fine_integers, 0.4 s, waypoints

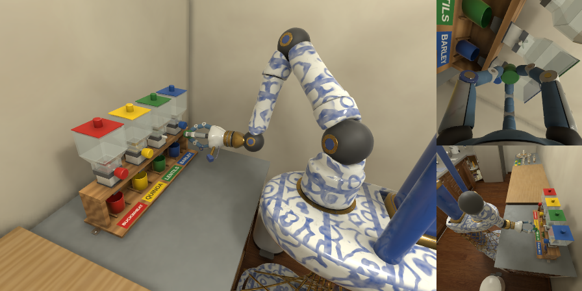R 550 -128 194, 98 -6 -18, 18 0 98, 26, tips 0 -20 145, 19 11 145, -19 11 146. Base. Camera 209 567 609, 27 -82 -51, -93 -35 7
54981,-12771,19356,13598,12993,10680,2639,0,-1963,14521,1905,1095,14524,-1903,1098,14563,0,0,0

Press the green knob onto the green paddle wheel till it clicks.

58828,-8843,18283,12221,12057,11905,1154,0,736,12921,-1560,-877,11908,1695,-805,11764,1,3,2
